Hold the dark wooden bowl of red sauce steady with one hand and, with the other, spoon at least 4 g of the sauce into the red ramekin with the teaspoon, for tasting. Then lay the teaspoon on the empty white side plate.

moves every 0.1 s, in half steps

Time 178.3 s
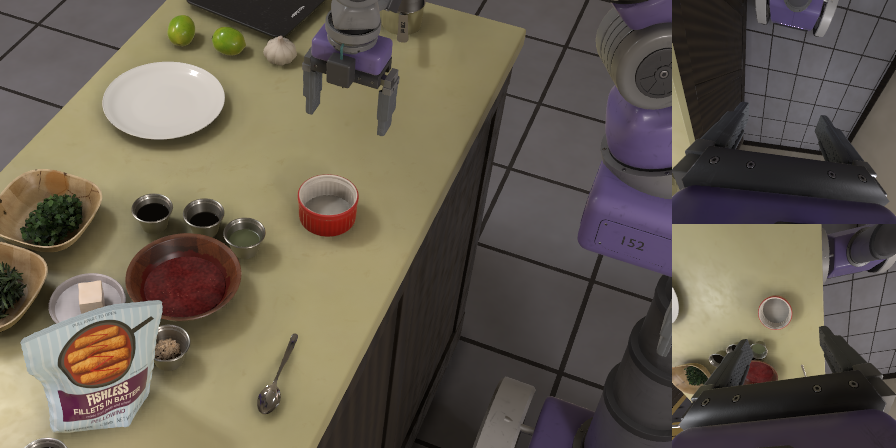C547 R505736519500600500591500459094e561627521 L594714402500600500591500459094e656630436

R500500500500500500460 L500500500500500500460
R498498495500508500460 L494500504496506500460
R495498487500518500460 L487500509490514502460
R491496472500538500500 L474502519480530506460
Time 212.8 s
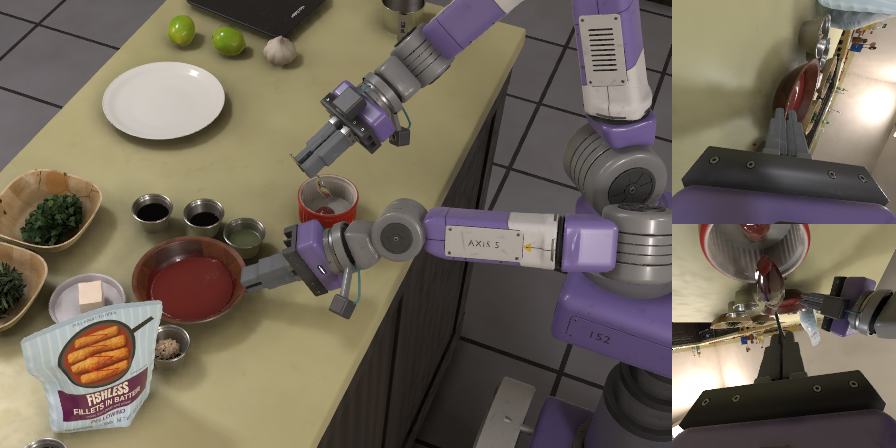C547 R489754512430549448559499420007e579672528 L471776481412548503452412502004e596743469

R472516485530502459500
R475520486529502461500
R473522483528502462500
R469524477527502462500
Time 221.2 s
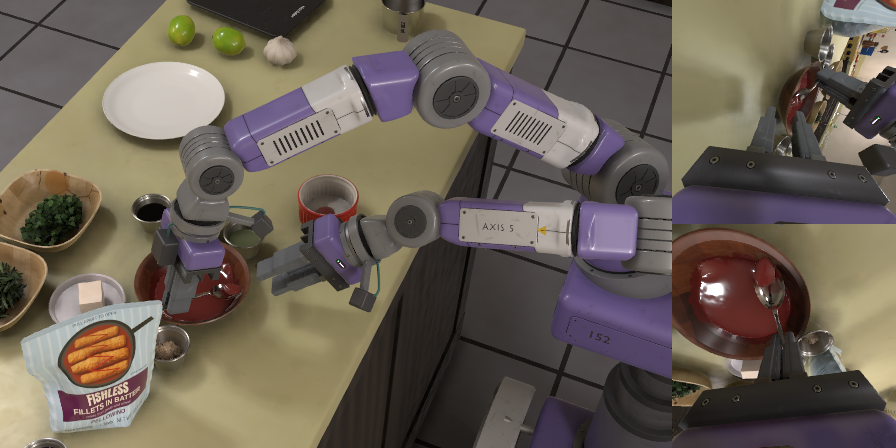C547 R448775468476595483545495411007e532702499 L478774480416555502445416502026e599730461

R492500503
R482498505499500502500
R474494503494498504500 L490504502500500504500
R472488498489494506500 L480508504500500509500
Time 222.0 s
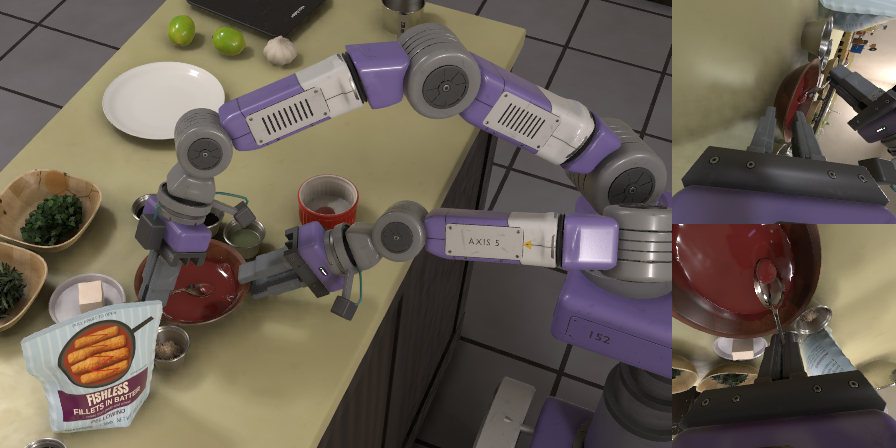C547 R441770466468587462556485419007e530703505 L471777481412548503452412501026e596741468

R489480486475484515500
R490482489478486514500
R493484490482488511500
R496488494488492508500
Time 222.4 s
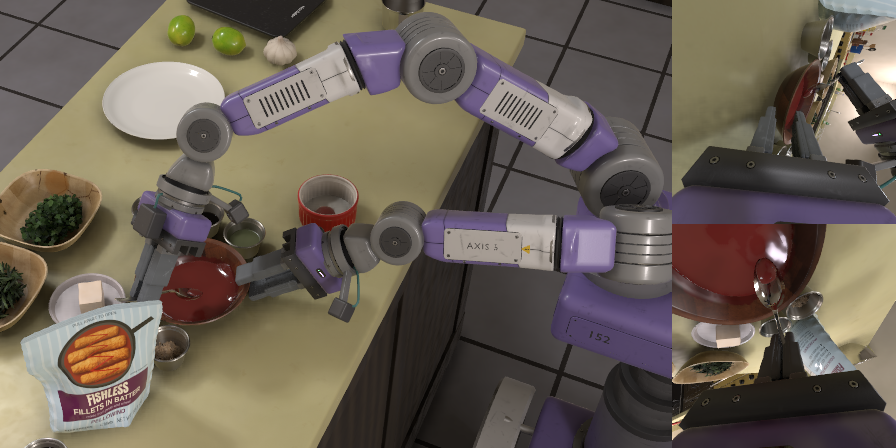C547 R439766463465577446566479428007e530704512 L470778481412548503452412501026e596744470

R497494497494496504500
hold
hold
hold
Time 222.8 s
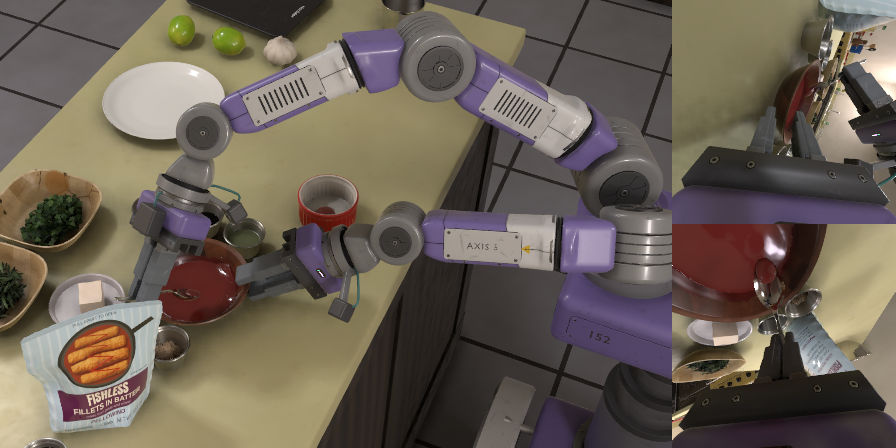C547 R438765463465575444567479429007e530704513 L470778481412548503452412501026e596744470

hold
hold
hold
L500500500500500500482
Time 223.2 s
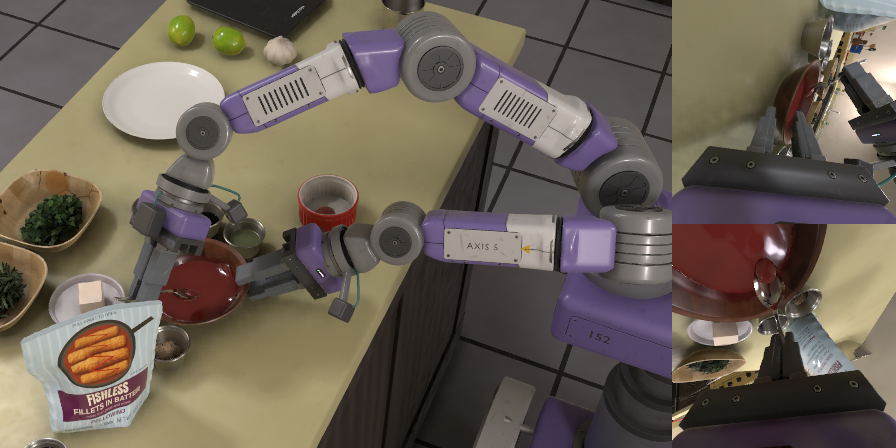C547 R438765463465575444567479429007e530704513 L470778481412548503452412501026e596744470

hold
hold
hold
hold
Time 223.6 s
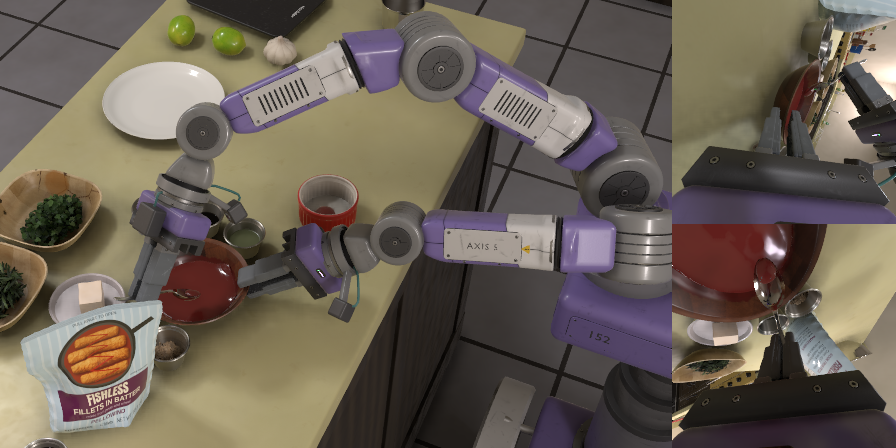C547 R438765463465575445567479429007e530704513 L470778481412548503452412501009e596744470

hold
hold
hold
hold
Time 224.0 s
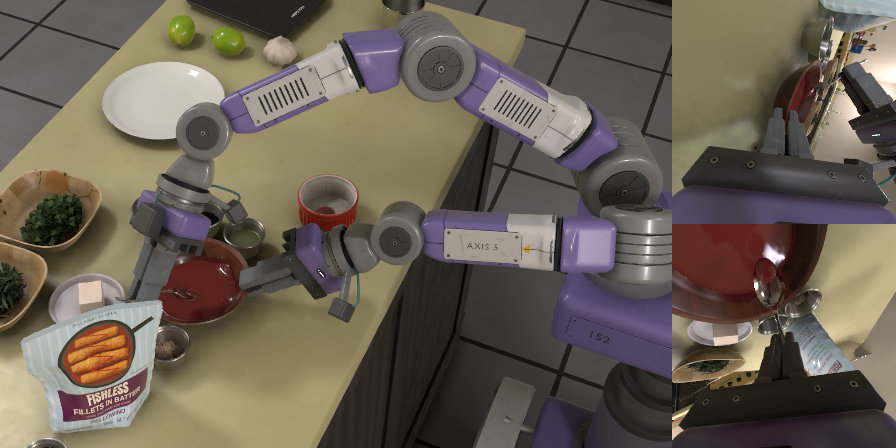C547 R438765463465575445567479429007e530704513 L470778481412548503452412501008e596744470

hold
hold
hold
R503502503495496497500
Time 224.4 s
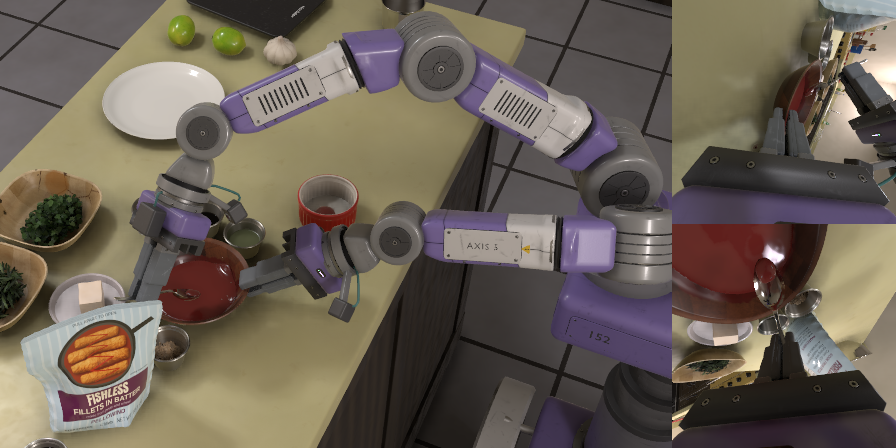C547 R439765463465575444567478429007e530704513 L470778481412548503452412501008e596744470

R504506506492494494500
R504528520
R505546527500498496500
R505534522
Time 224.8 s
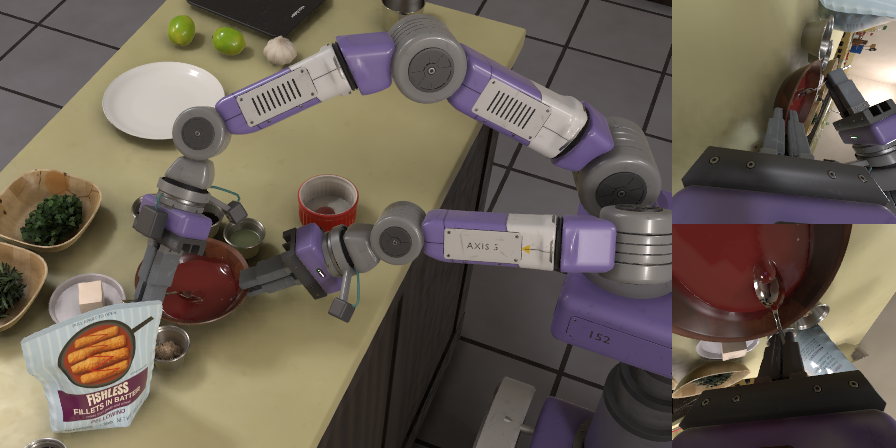C547 R440772467469575441568474431007e528707516 L470778481412548503452412501008e596744470

R503514517503500497500
R505514537512502488500
R509522561524504478500
R509512557533508480500
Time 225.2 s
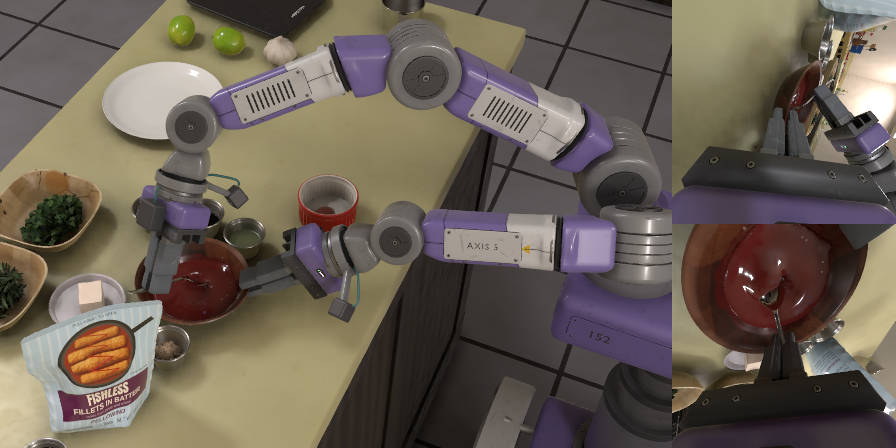C547 R441776477477584452564475427007e527709515 L470778481412548503452412501008e596744470

R506490538542510491500
R508470517546510495500
R508460506546510497500
R506474501529506498500
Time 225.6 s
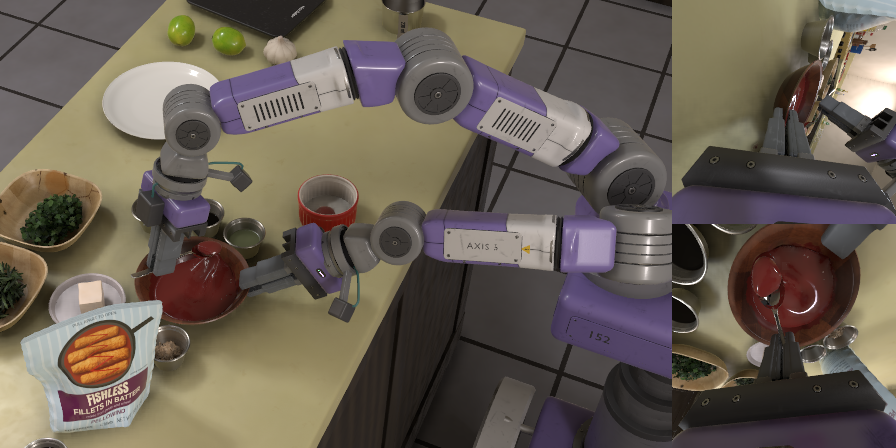C547 R442769480477596482558499418007e529706506 L470778481412548503452412501008e596744470

hold
R499500502
hold
R501500498
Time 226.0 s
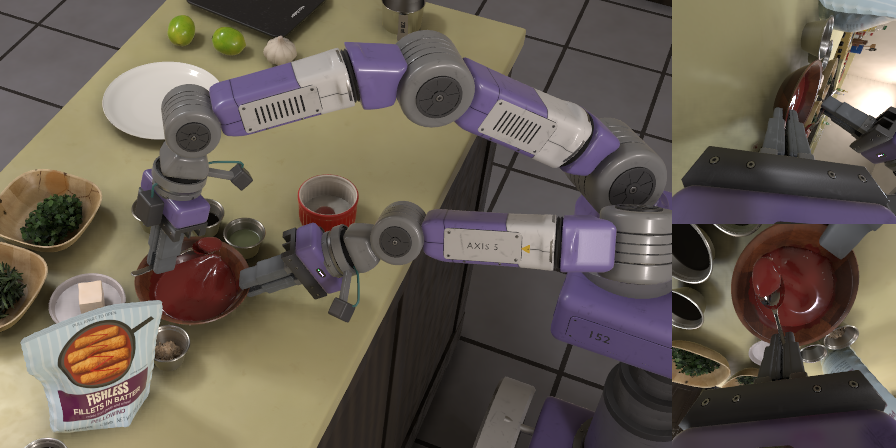C547 R442769481477596484557500418007e529706504 L470778481412548503452412501008e596744470

hold
hold
hold
hold
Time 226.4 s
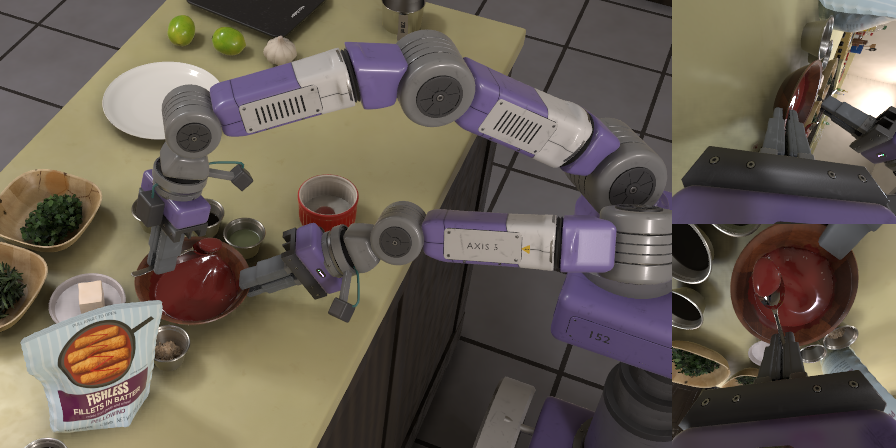C547 R443769481477596484557500418007e529706504 L470778481412548503452412501008e596744470

hold
hold
R512496508498500499500
R528492520497500497500
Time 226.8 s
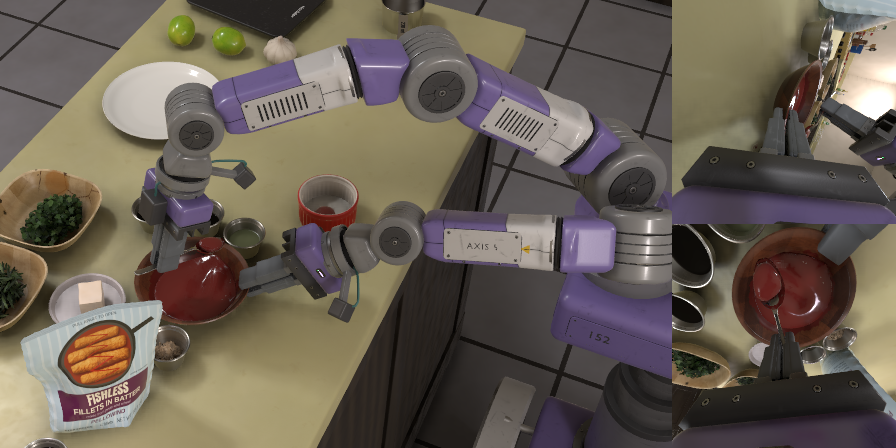C547 R444769482478596483557499418007e530704505 L470778481412548503452412501008e596744470

R550486534495498496500
R568486547494498495500
R584488557495500497500
R589492561495500502500
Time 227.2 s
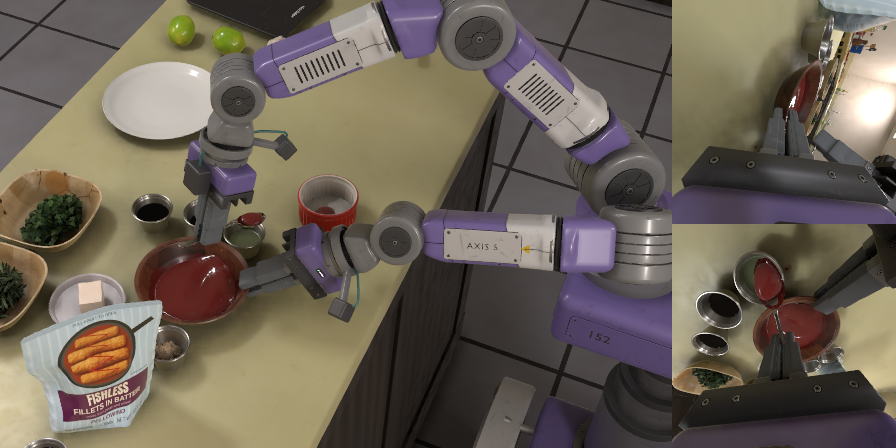C547 R460766493479596479558495419007e541691513 L470778481412548503452412501008e596744470

R590492562493498506500
R587492560490498511500
R576484551484500521500
R565476541477500531500
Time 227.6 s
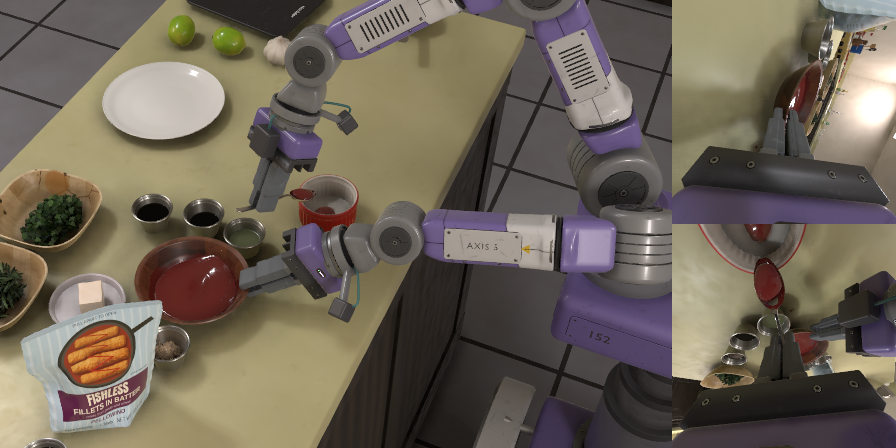C547 R477763505467589469559494419007e561677521 L470778481412548503452412501008e596744470

R546474530473500538500
R530476521471498539500
R524476515470498541500
R522474515468500545500
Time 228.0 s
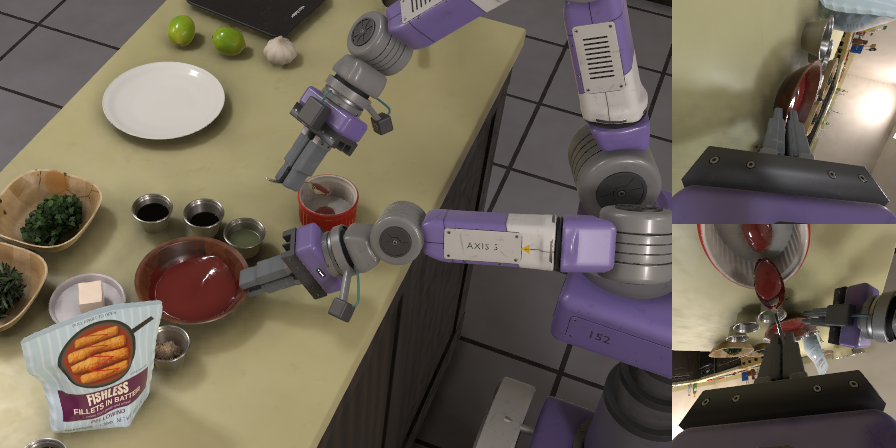C547 R485758510443566451561494421007e574672523 L470778481412548503452412501008e596744470

R524474515467500547500
R526478519466498550500
R530480525464500554500
R529484527466502550500
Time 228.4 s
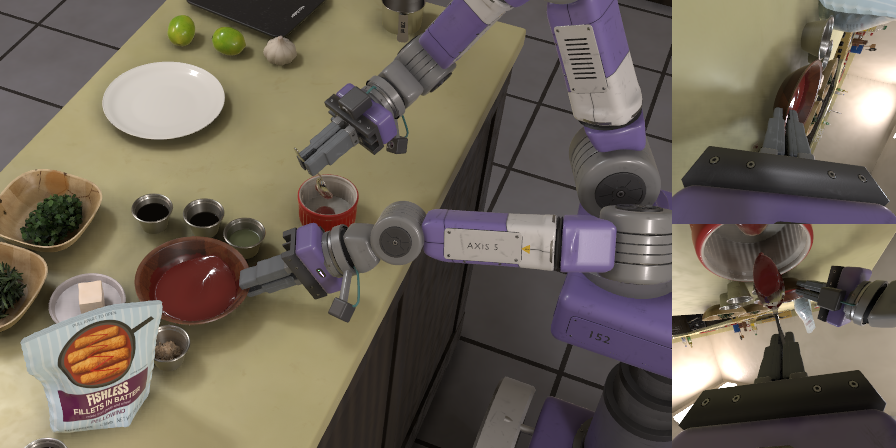C547 R491753515425526439562496422007e570674525 L470778481412548503452412501008e596744470

R527490523472500542500
R517496515483500527500
R507500503492500512500
R503500499
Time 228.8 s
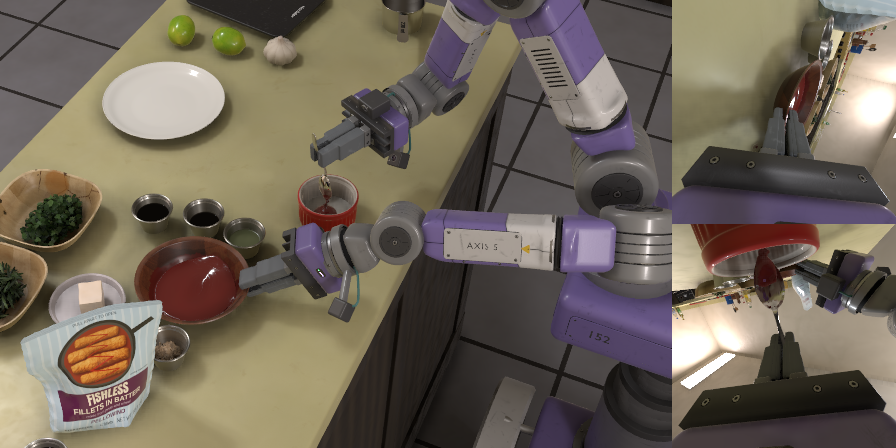C547 R495752517422506438562498422007e557680527 L470778481412548503452412501008e596744470

hold
hold
R497500497501498498500
R489502490508498488500
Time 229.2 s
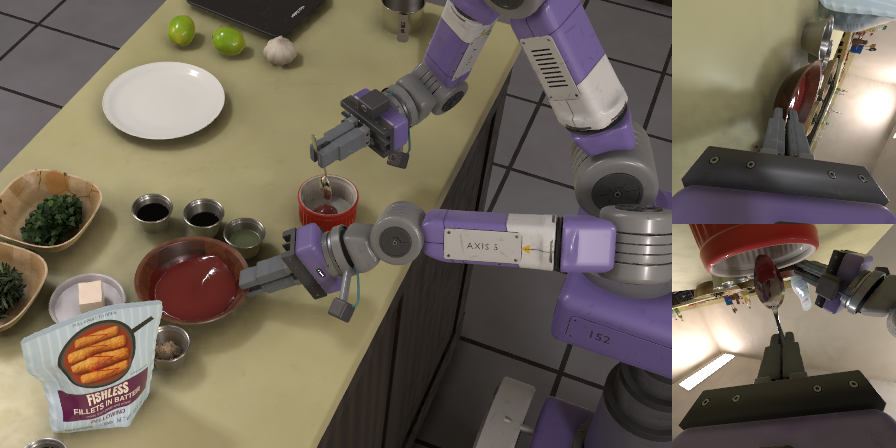C547 R494752517423508437563498422007e557680527 L470778481412548503452412501008e596744470

R481504484518500475500
R473510478527500460500
R466516473535500448500
R467520476539500445500
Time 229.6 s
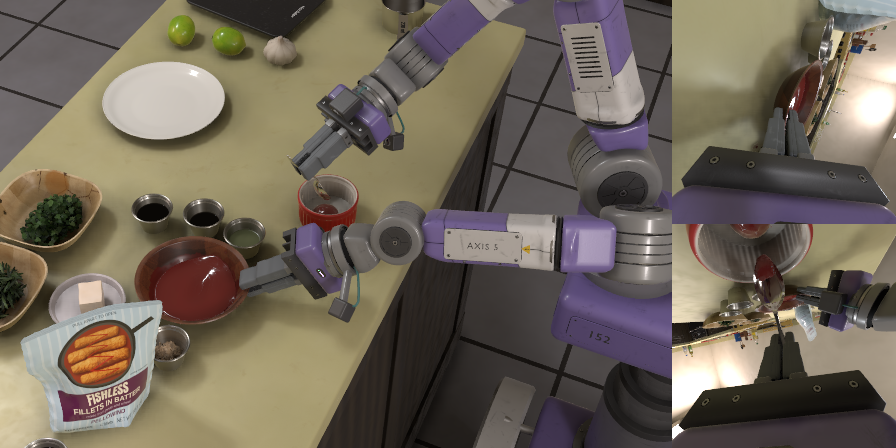C547 R488755511432545442563495422007e572673525 L470778481412548503452412501008e596744470

R468522483537500449500
R474520490529502461500
R483516494522504473500
R495508497511502485500
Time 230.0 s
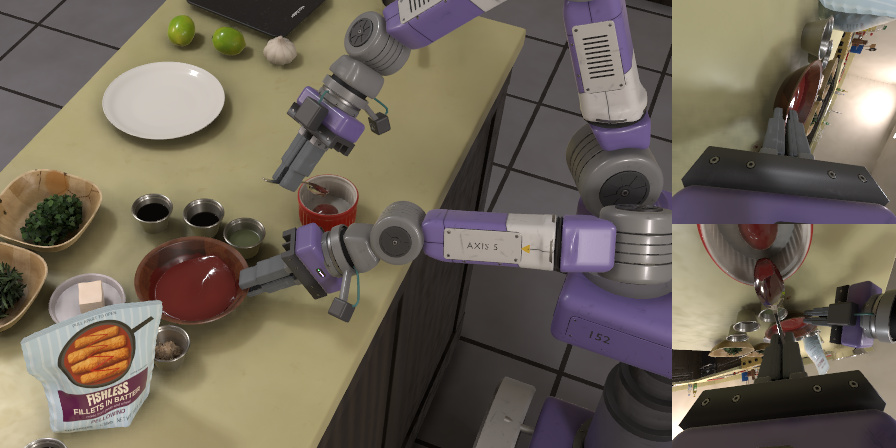C547 R483758509447571455560495420007e574672524 L470778481412548503452412501008e596744470

hold
hold
hold
hold
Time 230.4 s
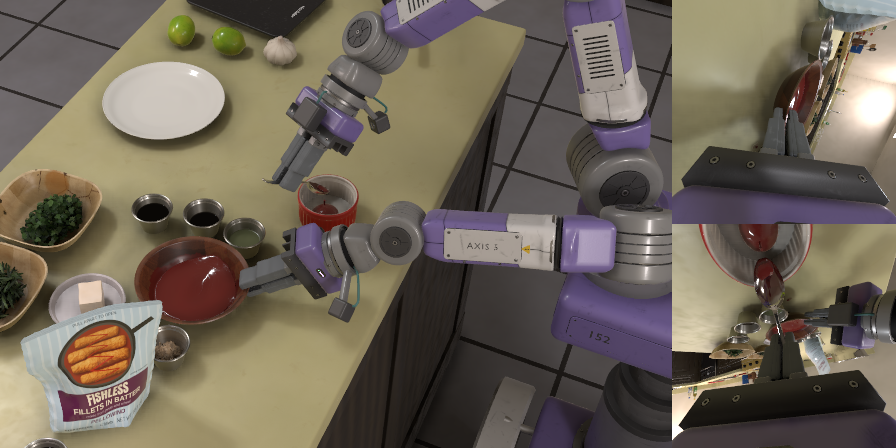C547 R483758509447572455560495420007e574672524 L470778481412548503452412501008e596744470

hold
hold
hold
hold
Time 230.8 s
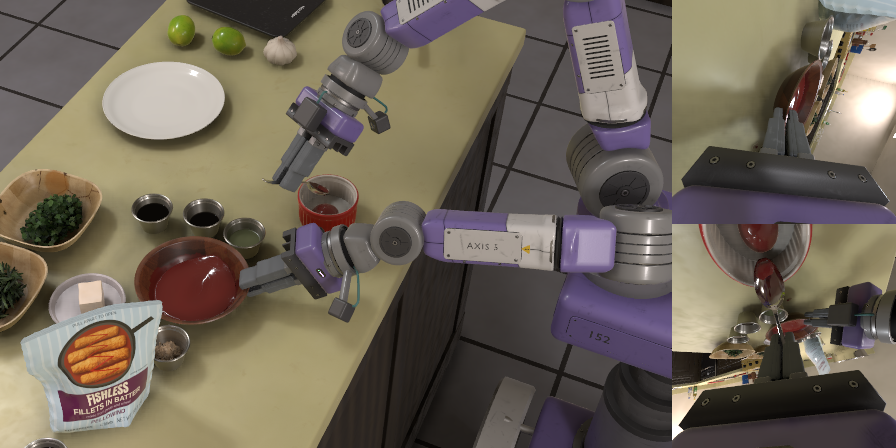C547 R483758509447572455560495420007e574672524 L470778481412548503452412501008e596744470

hold
hold
hold
hold
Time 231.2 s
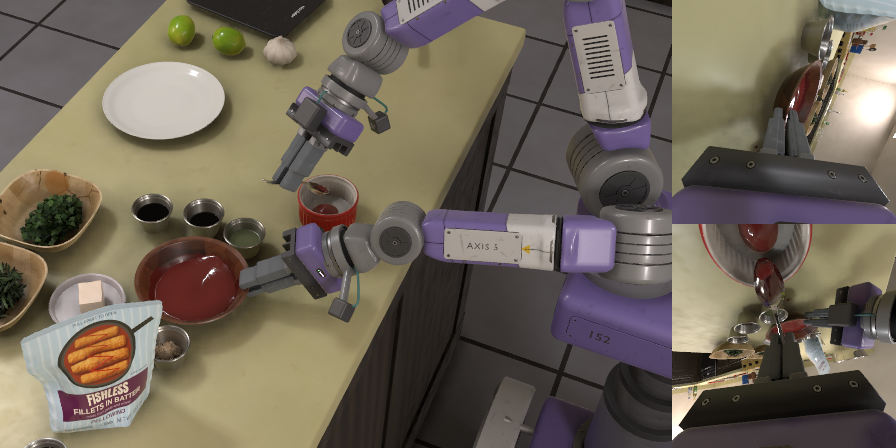C547 R483758509447572455560495420007e574672524 L470778481412548503452412501008e596744470

hold
hold
hold
R491504505506498492500 L500500500500500500519
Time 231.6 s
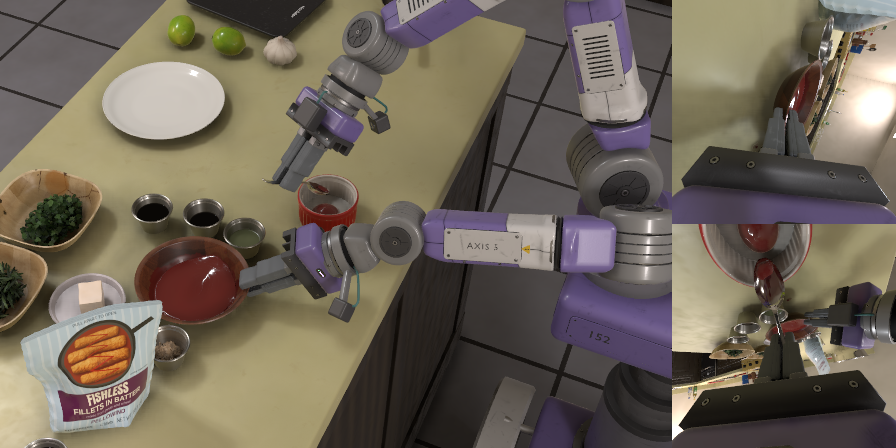C547 R483758509448573455560495421007e574672524 L470778481412548503452412501008e596744470

R482508511512496484500
R468516522522492473500
R458522538529488465500
R453524553532488469500
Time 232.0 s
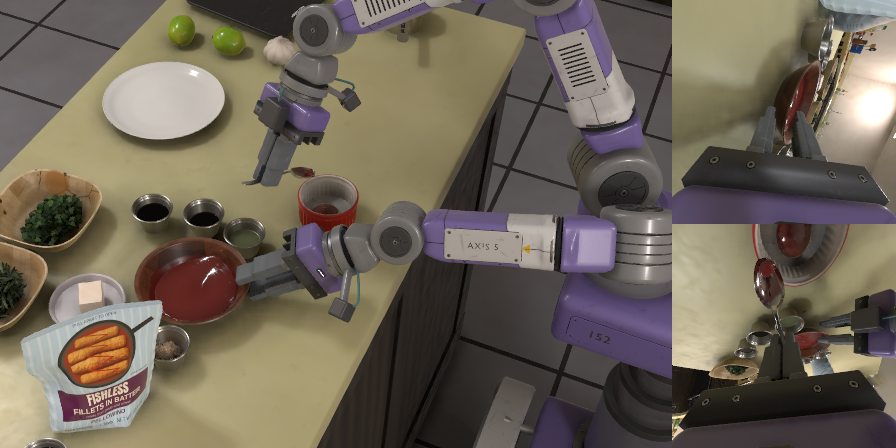C547 R475762516468589467565495424007e563676522 L470778481412548503452412501027e596744470

R452522566530488479500
R452518575526486492500 L500500500
R454514580523484502500
R453514582522482506500 L505494503
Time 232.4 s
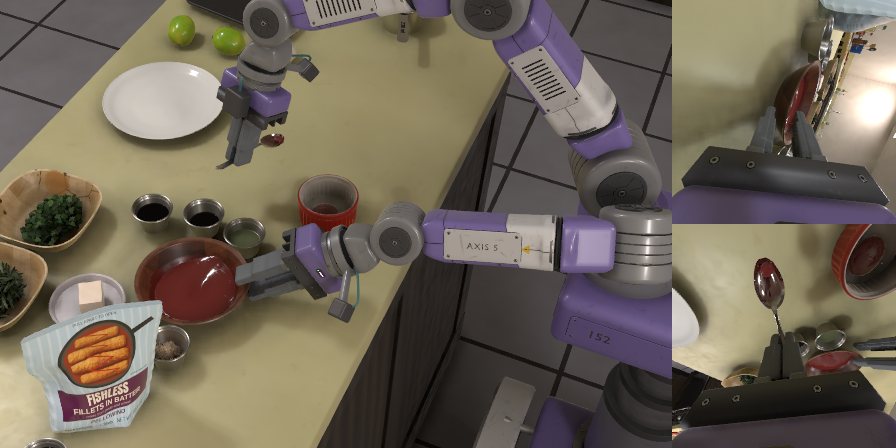C547 R465766532476595482573506432007e548685522 L470778481412548503452412501027e596744470

R452514584522482506500 L514488502
R452514584520484505500 L529482500
R452514584519484507500 L543478498
R453516586521484507500 L556472493500500500500e530398468
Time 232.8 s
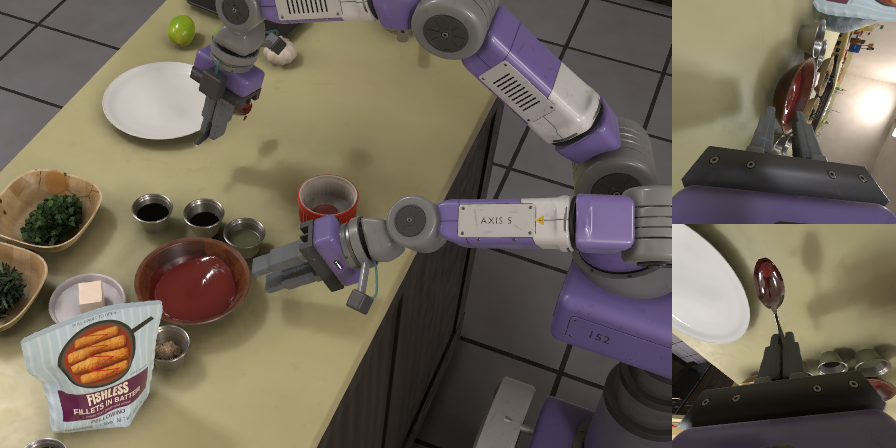C547 R454769551474596493581518444007e538696526 L478773481412548503452412502027e599729463

R453516586521484507500 L564468495e538404467
R452518584519484507500 L569468494
R455522578517484506500 L565468497
R459530560511490505500 L548474500
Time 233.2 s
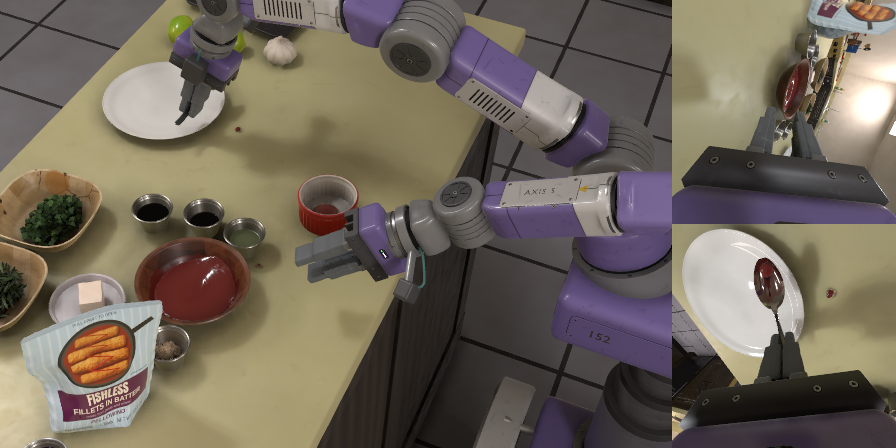C547 R444774568471596503586528457007e530711533 L492766480412548503452412502027e607711455

R465534541506494505500 L530482503
R476534524 L512492503
R485528508
R493518501499500502500 L500500500
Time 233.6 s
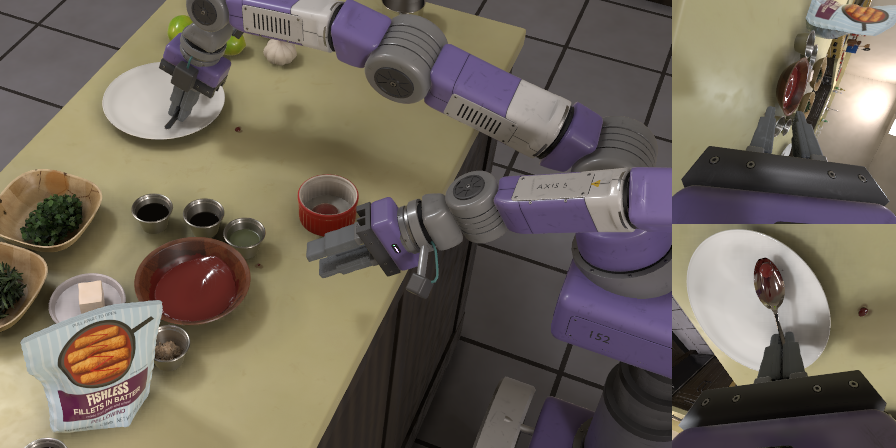C547 R440781573469595504586530459007e526725538 L494764480412548503452412502027e610707453

R498508499
R500502500
hold
hold
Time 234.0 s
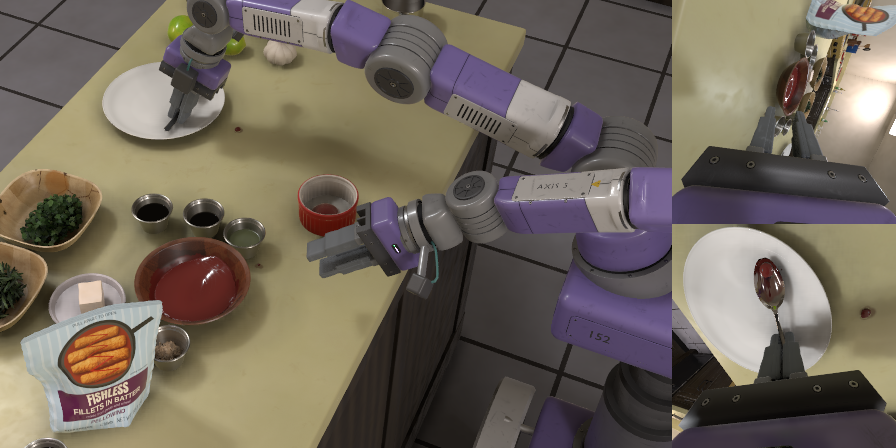C547 R439782573468595503586530459007e526725538 L494764480412548503452412502027e610707453

hold
hold
hold
R500500500500500500512
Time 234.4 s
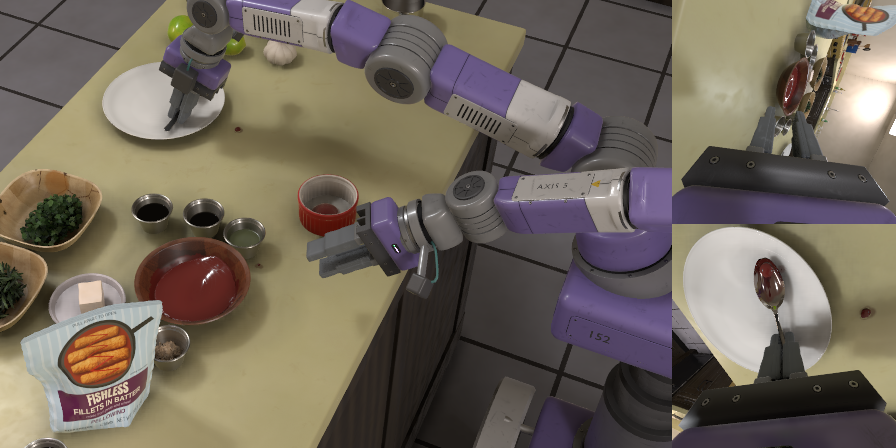C547 R439782573468595503586530459007e526725538 L494764480412548503452412502027e610707453

hold
hold
hold
hold
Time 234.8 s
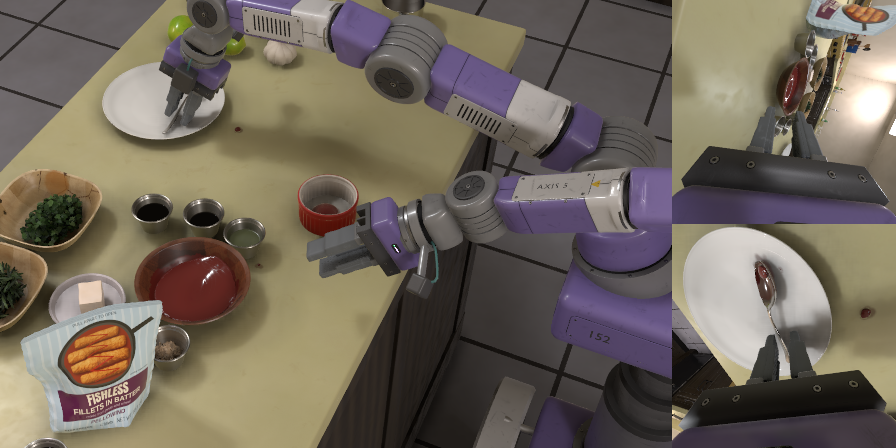C547 R439782573468595503586530459019e526725538 L494764480412548503452412502027e610707453

hold
hold
hold
hold
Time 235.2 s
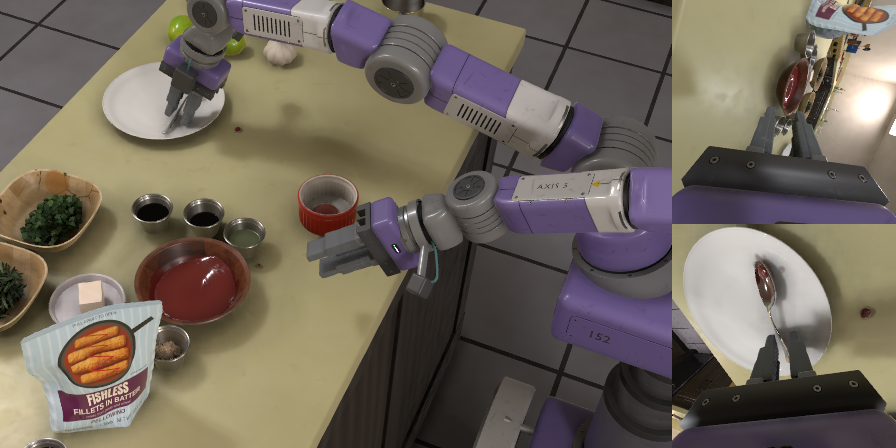C547 R439782573468595503586530459019e526725538 L494764480412548503452412502027e610707453

hold
R503494499
R505486498
R513468495
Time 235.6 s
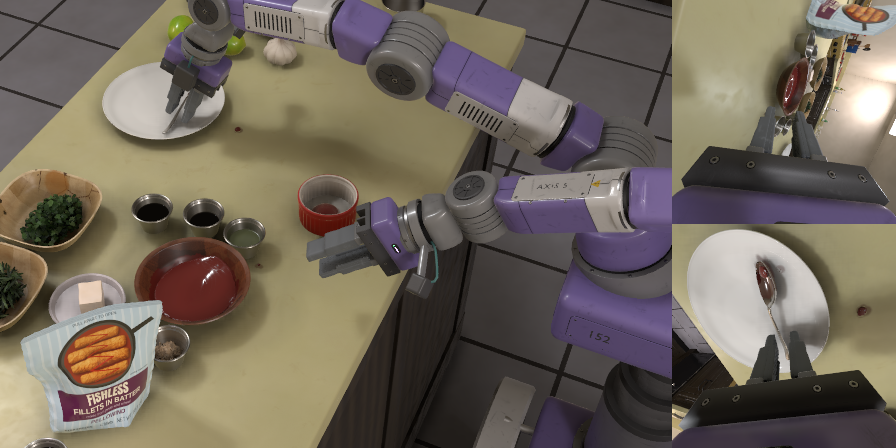C547 R440779572468595503586530459019e526723538 L494764480412548503452412502027e610707453

R520454494
R527438490
R533432487
R534432485
